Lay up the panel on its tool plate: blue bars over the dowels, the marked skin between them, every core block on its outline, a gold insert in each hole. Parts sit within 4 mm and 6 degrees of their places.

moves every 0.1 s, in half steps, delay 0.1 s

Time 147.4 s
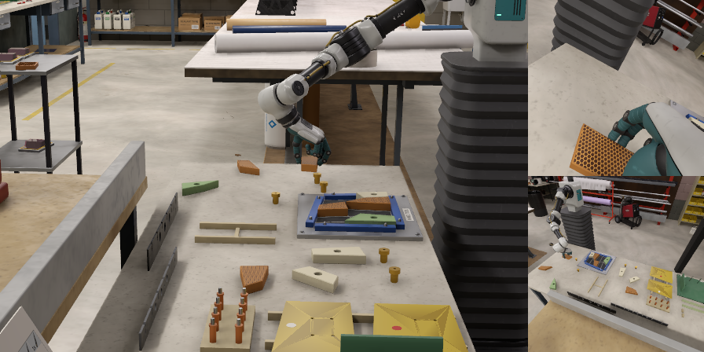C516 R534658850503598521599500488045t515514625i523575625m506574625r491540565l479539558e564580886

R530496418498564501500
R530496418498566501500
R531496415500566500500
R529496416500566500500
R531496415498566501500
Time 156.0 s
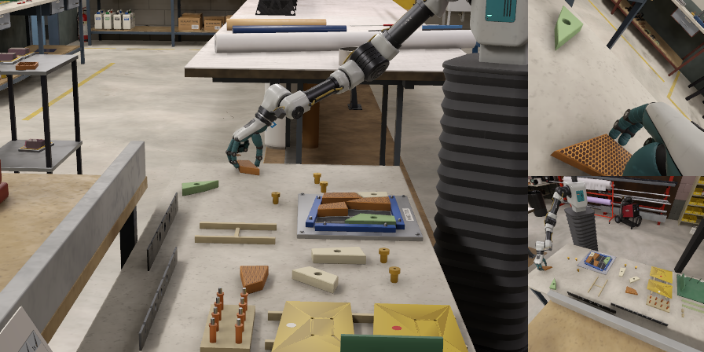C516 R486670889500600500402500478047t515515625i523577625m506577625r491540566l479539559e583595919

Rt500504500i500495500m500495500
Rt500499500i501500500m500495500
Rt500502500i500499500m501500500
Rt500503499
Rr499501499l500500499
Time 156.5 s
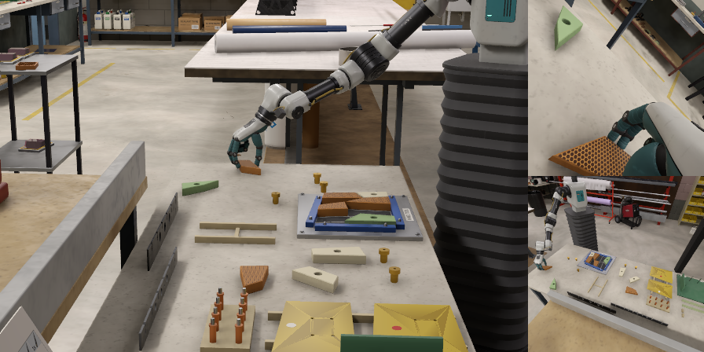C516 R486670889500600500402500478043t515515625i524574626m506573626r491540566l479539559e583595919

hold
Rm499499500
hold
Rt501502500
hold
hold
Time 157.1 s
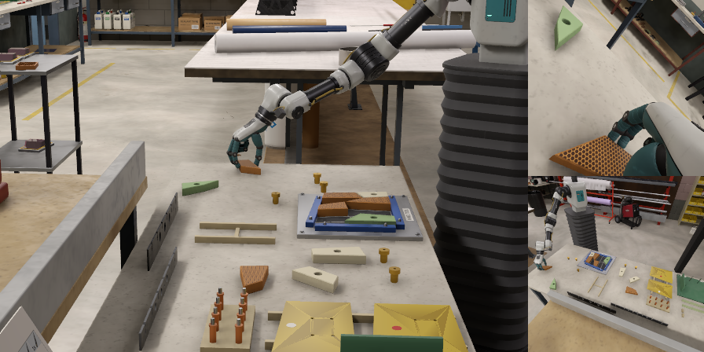C516 R486670889500600500402500478043t515516624i524574626m506574626r490541565l479539558e583595919

hold
hold
hold
R504476499
R507456500500496500500
R518438502501478502500
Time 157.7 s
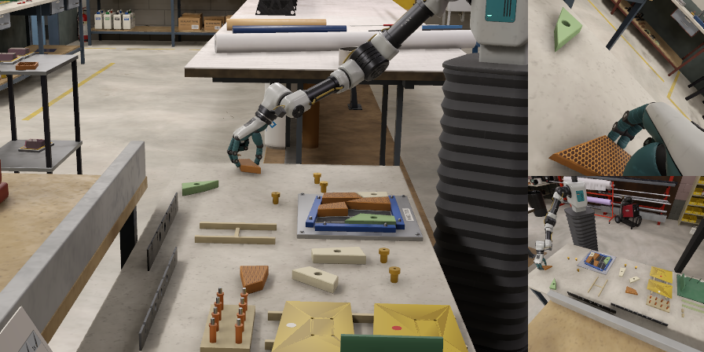C516 R487667889500600500403500477043t515516624i524574626m506574626r490541565l479539558e583594923

R536438502500456500500
R549452500500442500500
R553472499499436498500
R555486498499434498500
R553492499499434498500
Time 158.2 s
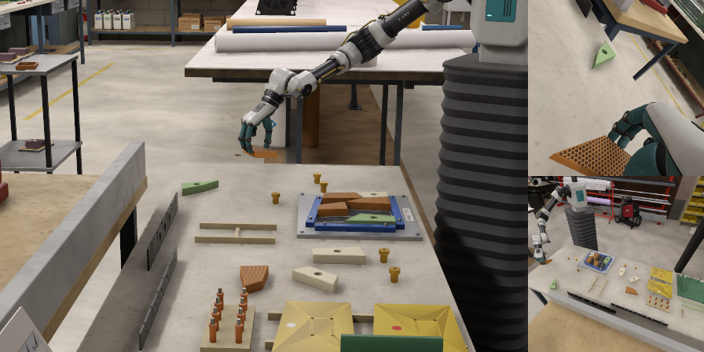C516 R497658889500600500423500436043t515516624i524574626m506574626r490541565l479539558e581582943

R553496499500434500500
R553496499500434500500
R554494497498434501500
R552494498499434498500
R552494498499434498500
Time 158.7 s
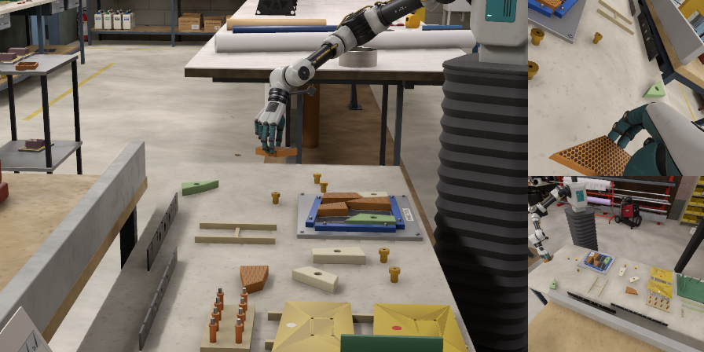C516 R510658889500600500469500405043t515516624i524574626m506574626r490541565l479539558e577571948

R552494498499434498500
R553494499500434500500
R552496500500436500500
R550496499499436498500
R552496498499436498500
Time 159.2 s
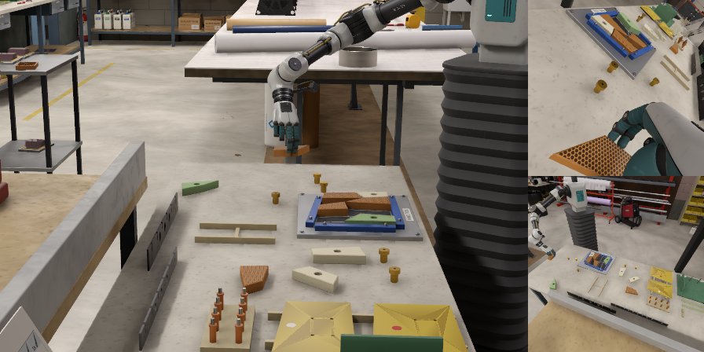C516 R521658889499600500518500402043t515516624i524574626m506574626r490541565l479539558e575570946

R547496497500444500500
R539496500500454500500
R522496499500474500500
R510496500
R502496499502498499500
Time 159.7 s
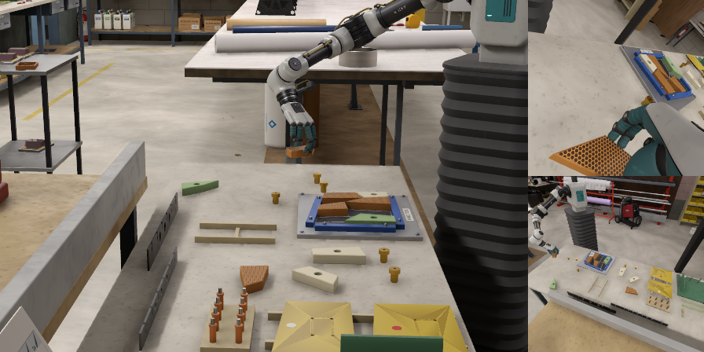C516 R530657889500600499554500416043t515516624i524574626m506574626r490541565l479539558e576574943

hold
hold
hold
B501501499
B503504498
B507508496
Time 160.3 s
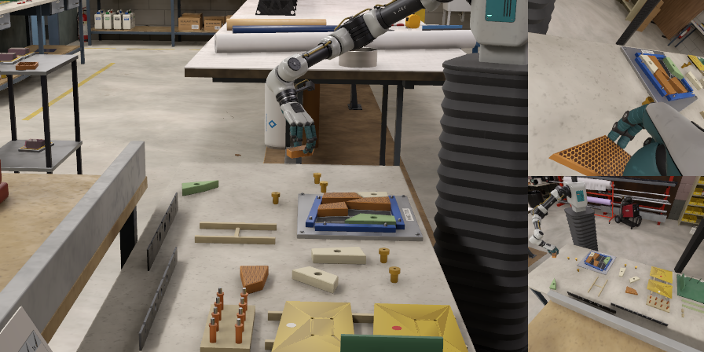C516 R530657889500600500554500416043t515516624i524574626m506574626r490541565l479539558e576575943

B512512495
B517516492
B521520490
B524524488
B528528487
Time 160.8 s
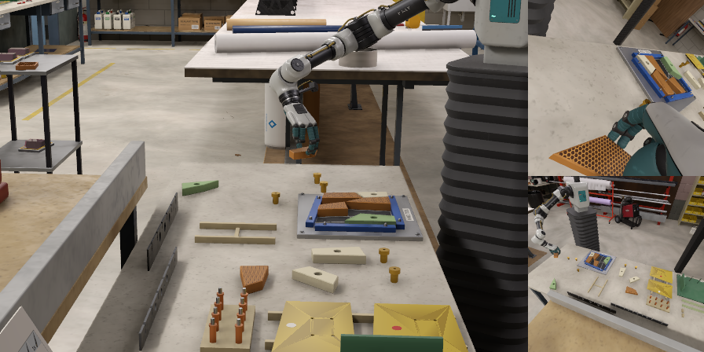C516 R532657882500600500552500414043t515516624i524574626m506574626r490541565l479539558e581575933

B532531485
B535535484
B538538482
B542541480
B545543478
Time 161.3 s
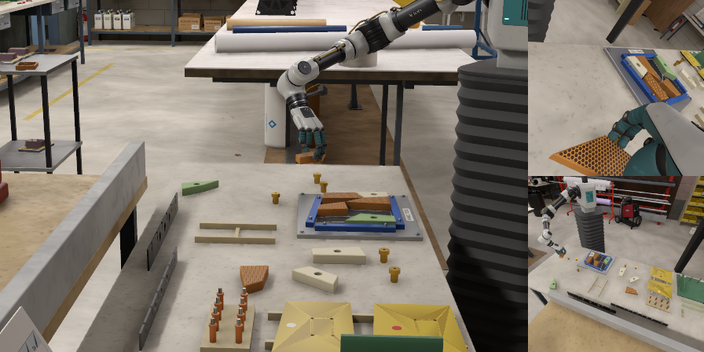C516 R537657868500600500547500412043t515516624i524574626m506574626r490541565l479539558e587575919

B547546478
B549548477
B552550476
B554551475
B555553474
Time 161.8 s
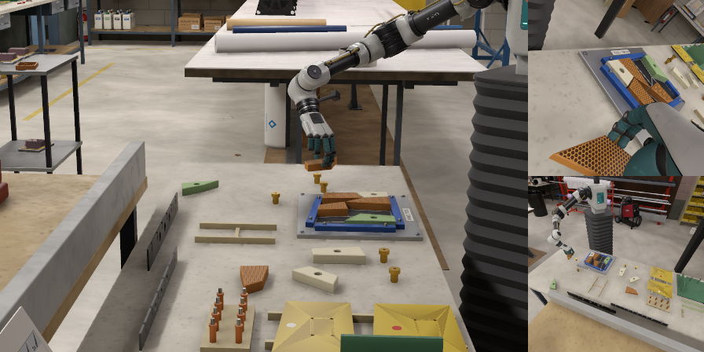C516 R542657846500600500540500408043t515516624i524574626m506574626r490541565l479539558e597575893

B556555473
B556554474
B557555473
B557555473
B557555473
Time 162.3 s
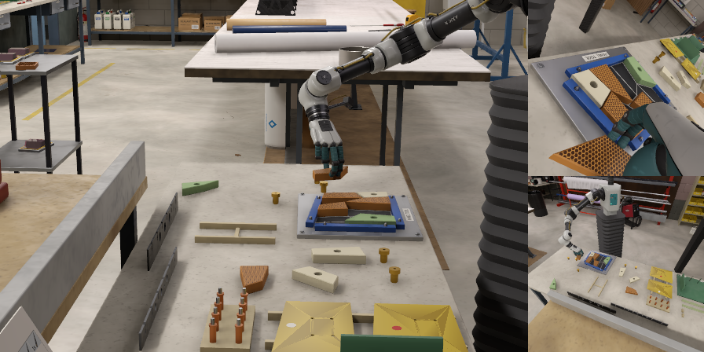C516 R547657818500600500530500405043t515516624i524574626m506574626r490541565l479539558e606575855

B557555474
B556553474
B553551475
B552550475
B550549476
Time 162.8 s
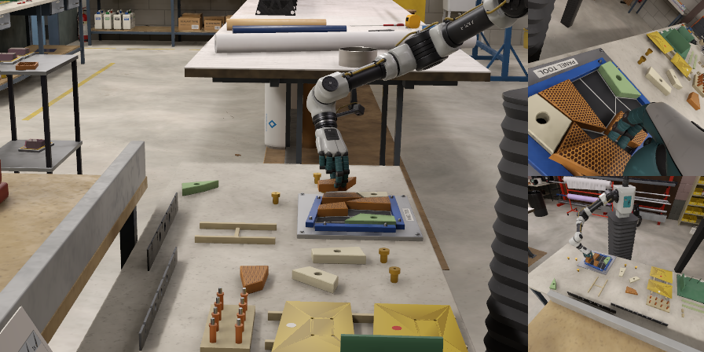C516 R548657791500600500521500402043t515516624i524574626m506574626r490541565l479539558e611575823

B549547477
R503496498 B546544479
B543542480
B540540481
B537536482
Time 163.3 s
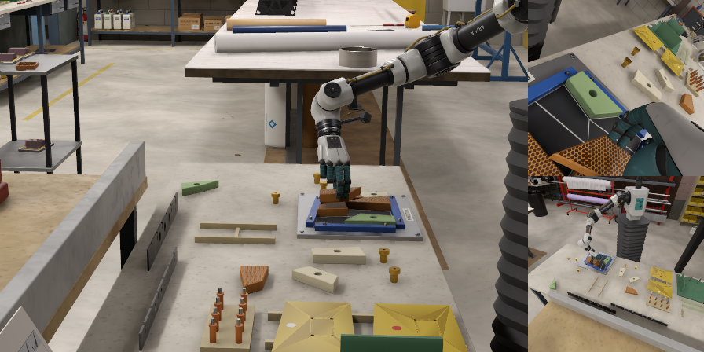C516 R548657769500600500514500401043t515516624i524574626m506574626r490541565l479539558e613575797

B534533483
B530529486
B526526488
B523523489
B518518491
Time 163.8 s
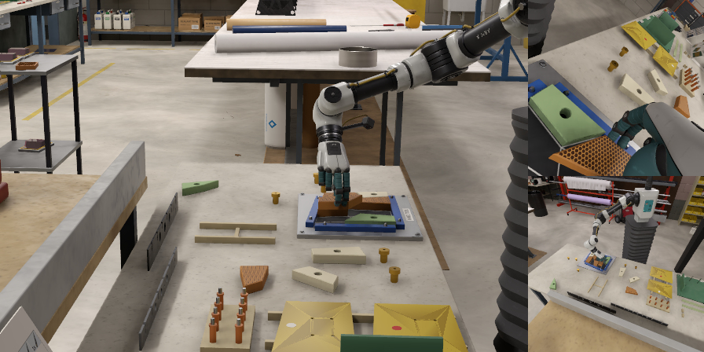C516 R546657755500600500509500400043t515516624i524574626m506574626r490541565l479539558e613575782

B515515493
B510510495
B506506497
hold
hold
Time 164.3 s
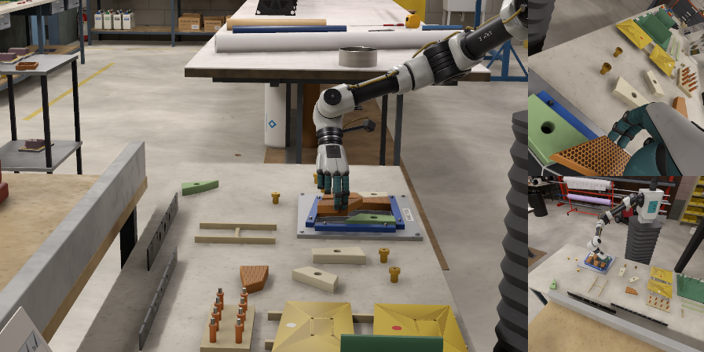C516 R545657749500600500506500400043t515516624i524574626m506574626r490541565l479539558e612575774

hold
hold
hold
hold
hold
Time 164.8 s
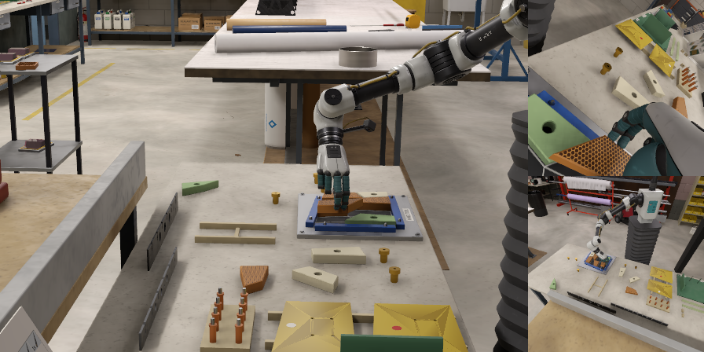C516 R546657749500600500506500400043t515516624i524574626m506574626r490541565l479539558e612575774

hold
R496512501498504501500
R490526502496506501500
R491530501497506500500
R496524498
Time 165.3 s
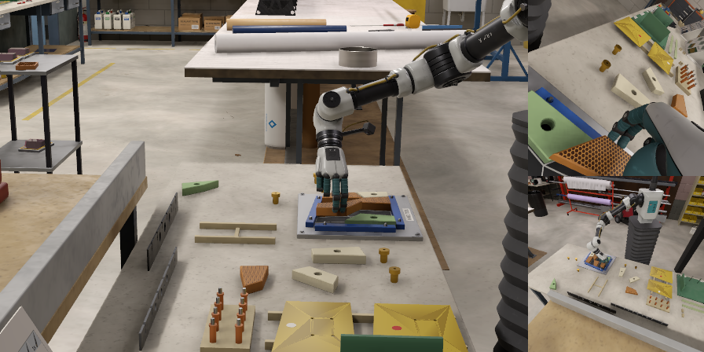C516 R544661750500600498504498400043t515516624i524574626m506574626r490541565l479539558e611580770

R500522497
R502520499t499501500
R502512499t500501500i500499500
Rt500499500i500501500m500501500
Rt500497500i500504500m500504500
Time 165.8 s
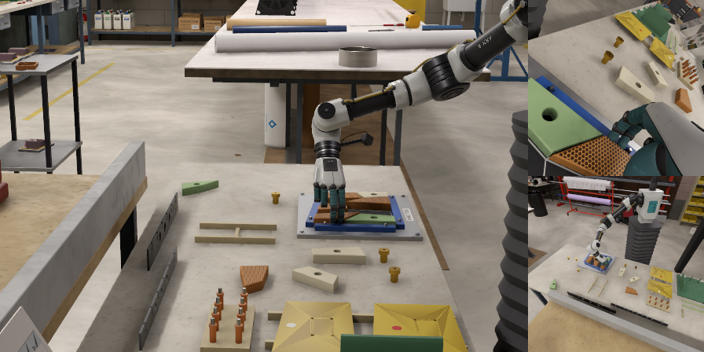C516 R544666750500600498503498400043t515516624i524574626m506574626r490541565l479539558e611583767

Rt500495500i500506500m500506500
Ri500507500m500507500r500500501l500500501
Rt500499500i500504500
hold
hold
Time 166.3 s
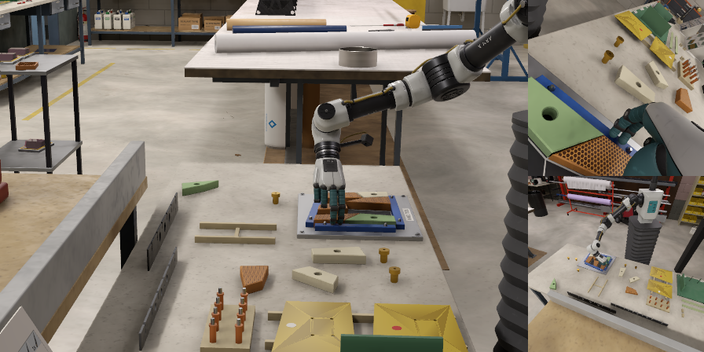C516 R544666750500600498503498400055t515511624i524582626m506581626r490540565l478539559e611583767

hold
R500476490500502500500
R498458477500506500500
R493460444501516502500
R490480412500524500500
R486492393500528500500
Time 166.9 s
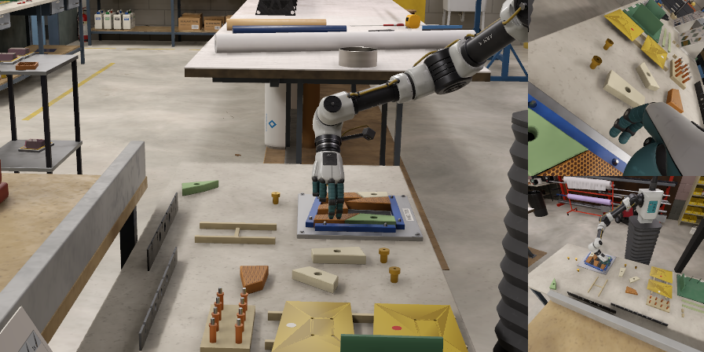C516 R542661740500600499494499400055t515512624i524582626m506582626r490541566l478539559e613581770

R482496388500528500500
R482496388500530500500
R482498388500530500500
R483496392501530502500
R482498391501528502500
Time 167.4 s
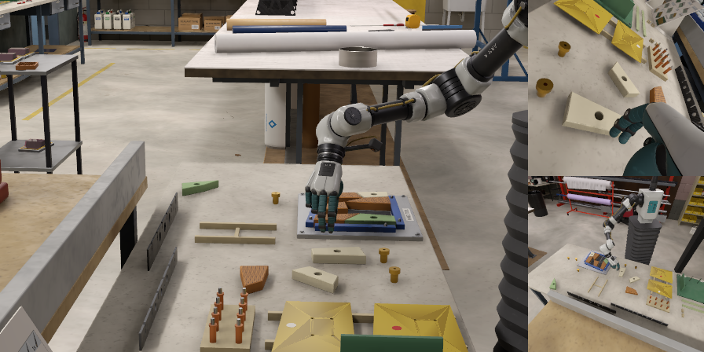C516 R537661713500600499469499405055t515512624i524582626m506582626r490541566l478539559e617595759

R482498391500530500500
R482498391502530499500
R483496389502530499500
R482496391501528502500
R482498391501528502500
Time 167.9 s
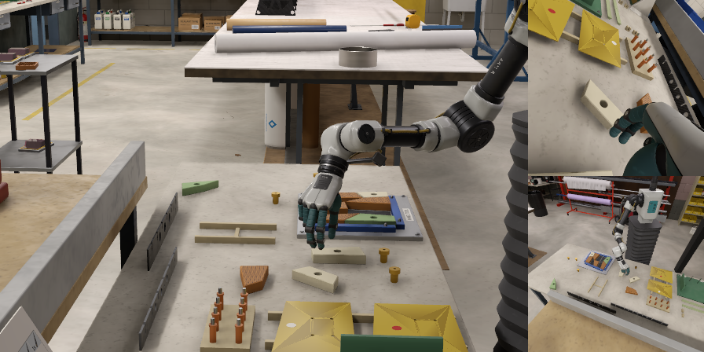C516 R533660686500600499446500416055t515512624i524582626m506582626r490541566l478539559e619610732

R483498395501528502500
R486496407503524500500
R490496426503520500500
R495498457500512500500
R500498486
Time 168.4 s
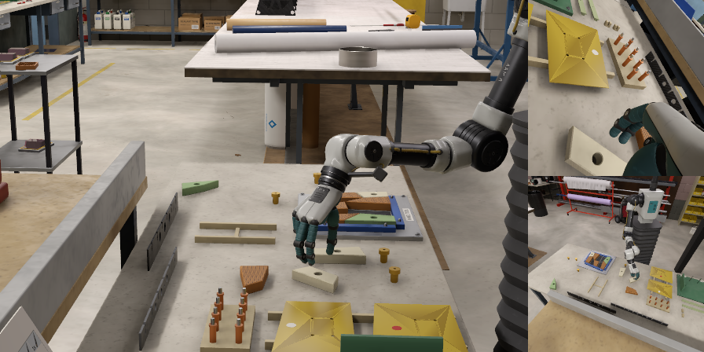C516 R529661665501600500431500427055t515512624i524582626m506582626r490541566l478539559e619612708

hold
hold
hold
hold
R502498499
hold
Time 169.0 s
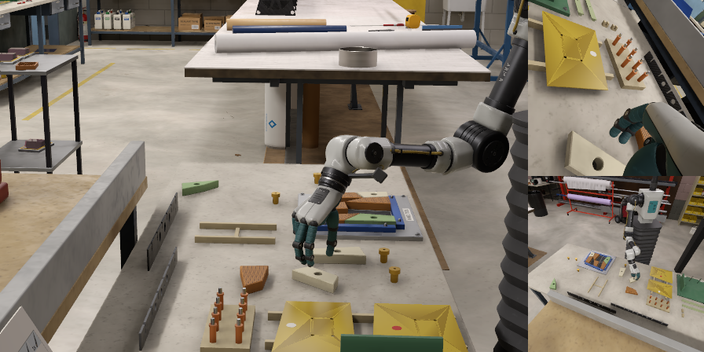C516 R529661665500600500431500428055t515512624i524582626m506582626r490541566l478539559e619612708

R501498502
hold
hold
hold
R502518499501500502500
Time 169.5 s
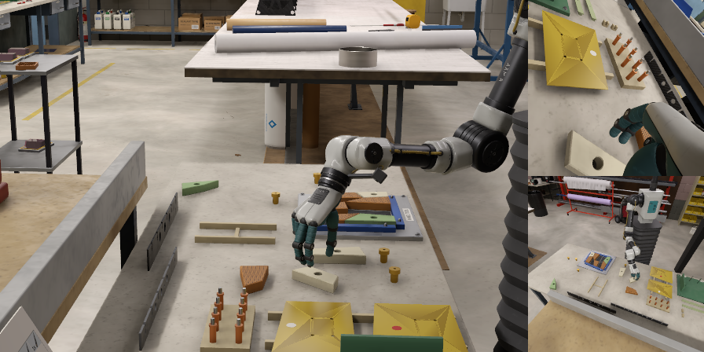C516 R529661665500600500431500428055t515512624i524582626m506582626r490541566l478539559e619612708

R502538499
R504548499
R502538499
R502522499
hold
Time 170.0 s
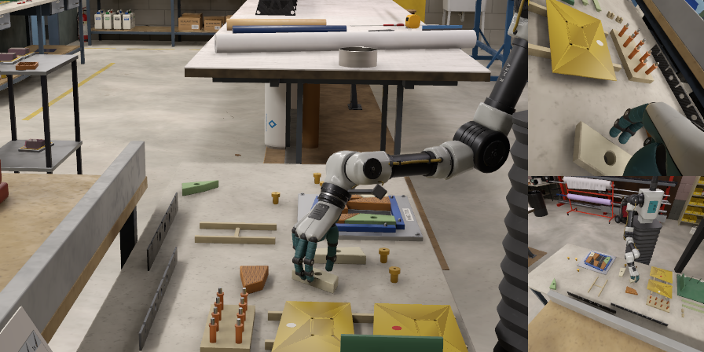C516 R529670665500600500431500428055t515512624i524582626m506582626r490541566l478539559e619612707

hold
Rt500506500i500495500m500494500
hold
R503498500i500495500m500494500
Rt500504500i500494500m500494500
R502498499t500504500i500494500m500494500
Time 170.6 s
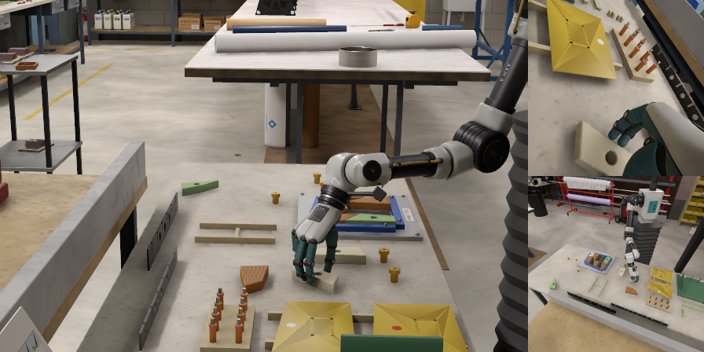C516 R529670666500600500431500428043t515517624i524576626m506575626r490541566l478539559e619612707

Rt500504500i500493500m500494500
Rt500501499i500498499m500498499
hold
Rr500500499l501500499
Rt500502500
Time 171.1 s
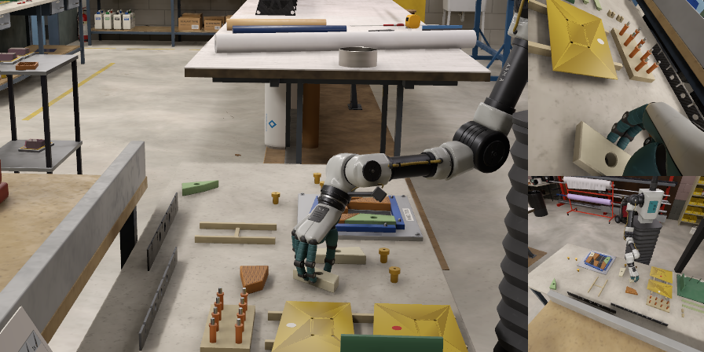C516 R529670665500600500431500428039t515517624i524572625m506572625r490541566l478539559e619612707

hold
hold
R503478500
R503458508500498500500
R507440534500490500500r500500499
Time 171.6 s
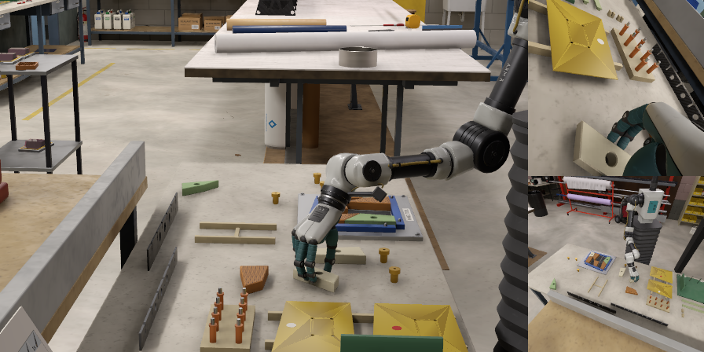C516 R529668666500600500431500427039t515518624i524572625m506572625r490540565l479539559e620613708

R513440567500482500500
R517454593500476500500
R518470609500472500500
R519486614500470500500
R520492613499470498500
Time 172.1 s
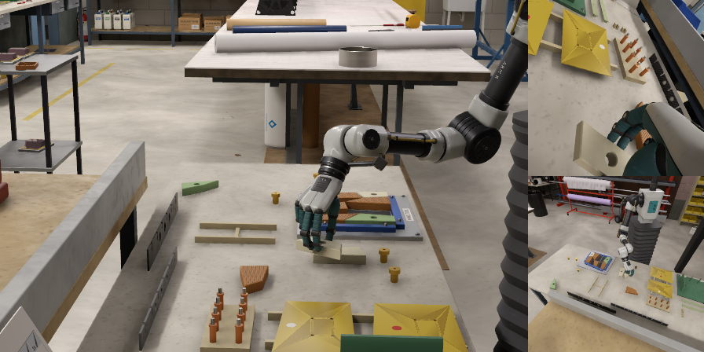C516 R532658685499600500445500416039t515518624i524572625m506572625r490540564l479539558e619609735

R520496613499470498500
R519496614500470500500
R519498614500470500500
R519496614500470500500
R520496615499470498500
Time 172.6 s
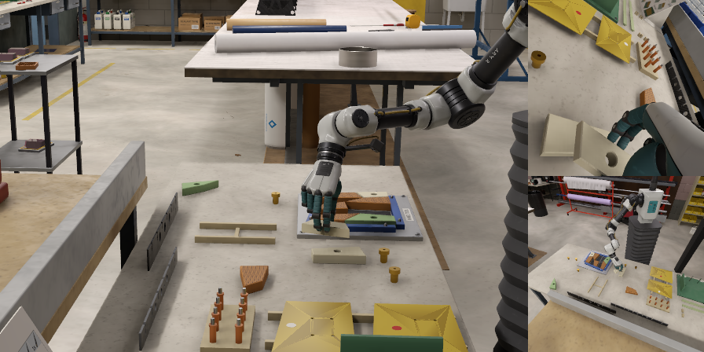C516 R536658711499600500466500406039t515518624i524572625m506572625r490540564l479539558e617595758

R519496614500470497500
R519498611500470497500
R519496611500468500500
R520496613500468500500
R520496608500470500500
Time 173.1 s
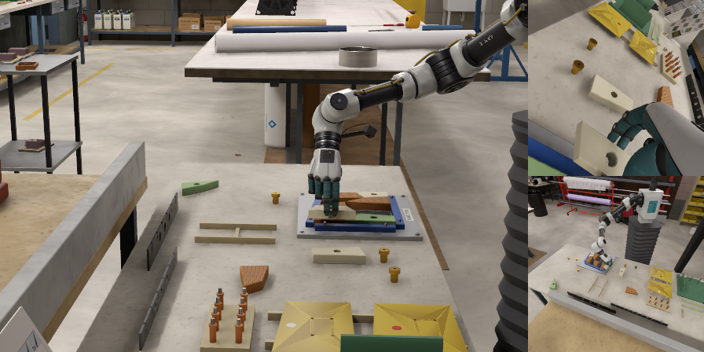C516 R541658740500600500492500400039t515518624i524572625m506572625r490540564l479539558e613579772

R516498596500474500500
R514498576500478500500
R509496545
hold
R503496498502500499500
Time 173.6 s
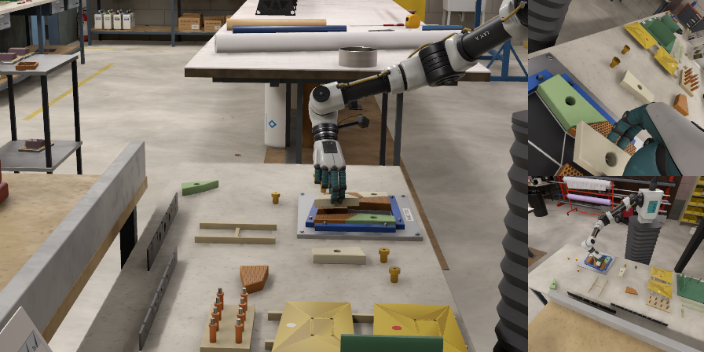C516 R544658762499600499512499401039t515518624i524572625m506572625r490540564l479539558e609575771

R502496496
R502496496
R502498496502498496500
R501504492503496490500
R501510487504496488500
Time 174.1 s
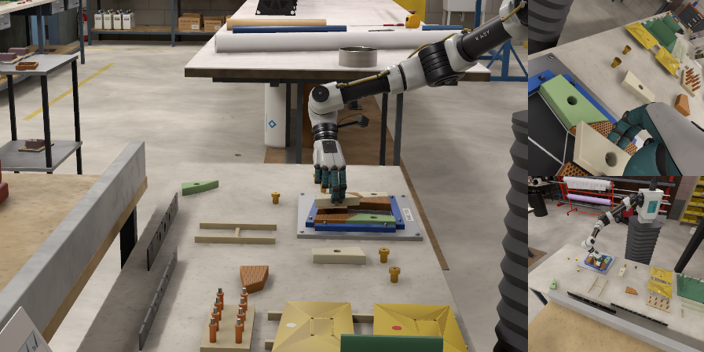C516 R545658762502600500513500401039t515518624i524572625m506572625r490540564l479539558e607577769

R501516487503498490500
R503518493
R502520496
R503514498t500501500
Rt499500500
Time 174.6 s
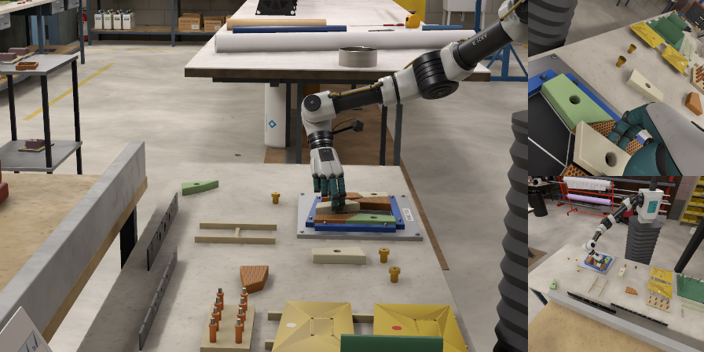C516 R544663761507600502515501401039t515518624i524572625m506572625r490540564l479539558e603582761

R503498498t500498500i500502500m500502500
R503496498500500500500t500496500i500504500m500504500
hold
Rt500499500i500503500m500504500
Rm500502500
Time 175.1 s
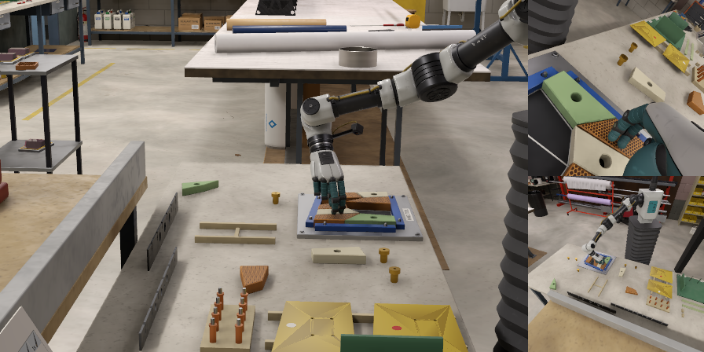C516 R544664761507600502514500401045t515515624i524575625m506575625r490540564l479539558e602583761

hold
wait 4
R505494497
hold
Rm500501500r500500501
Ri500501500l500500501
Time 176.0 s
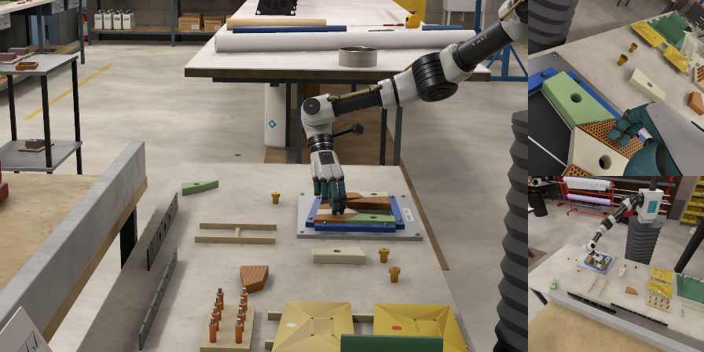C516 R545664760507600502515500401047t515515624i524577625m506577625r490540565l479539559e603583761

Rt500501500r500500501
Rr500500501
R501488492
R502478479
R502474454501502502500
R502484426500504503500
R501492404498504504500t500492500i500508500m500508500
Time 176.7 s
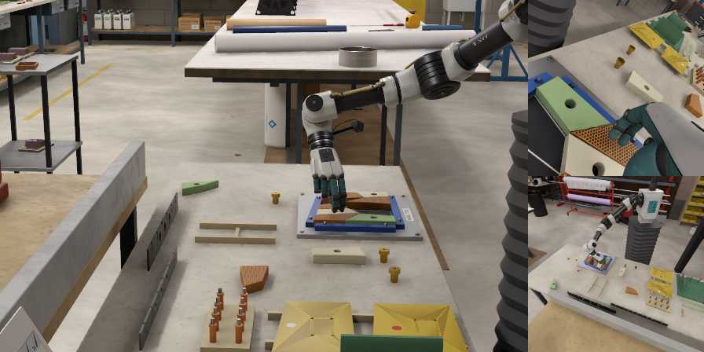C516 R544661755507600502514501401047t515516624i524577625m506577625r490540566l479539559e607582766

R500496395498504504500
R501496394500504503500
R500496392500504503500
R500498395498504504500
R498498396499506506500
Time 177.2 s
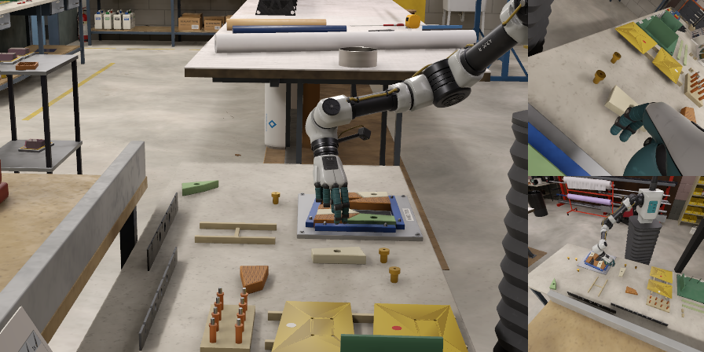C516 R544660729504600501510501401062t515508624i524585625m506585625r490540566l479539559e611589761

R499498394
R499496394500504503500
R500496402500504503500
R500496420500504503500
R501496446500502503500
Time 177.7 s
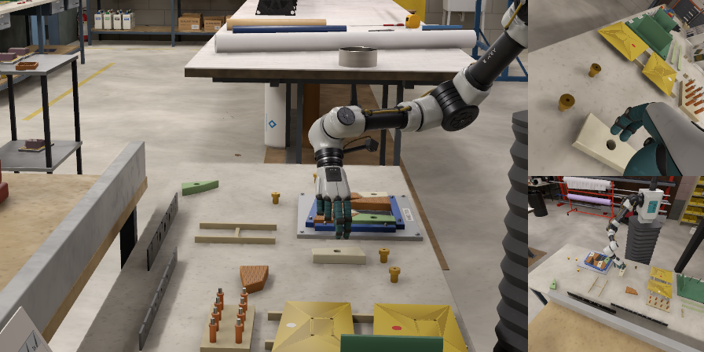C516 R543660706501600500507500400062t515508624i524585625m506585625r490540566l479539559e613599750

R500496473
hold
hold
hold
hold
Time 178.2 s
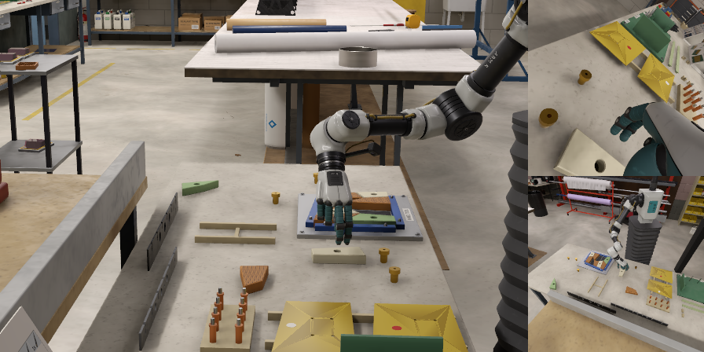C516 R543660699500600500506500400062t515508624i524585625m506585625r490540566l479539559e614602745

R502498499
R500500500
hold
hold
hold
R499518498500502500500
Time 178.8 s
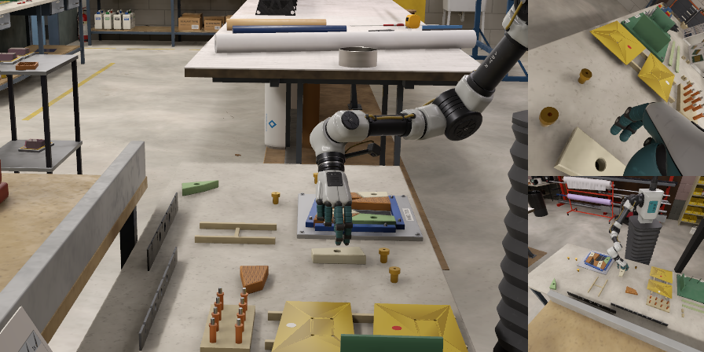C516 R543661699500600500506500400062t515508624i524585625m506585625r490540566l479539559e613602745

R495538496500504500500
R495548496
R498538497
R502524499
hold
